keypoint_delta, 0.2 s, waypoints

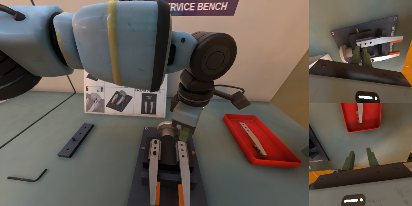R 358 219 129, 1 100 -1, 100 -1 0, 36. L 84 249 198, 0 100 0, -50 0 -86, 9. Base. Head 0 35. Camera 373, 0 57 82, 100 0 0

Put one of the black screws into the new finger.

R501501501 L498506500504500507496500493 B500501501 E497500
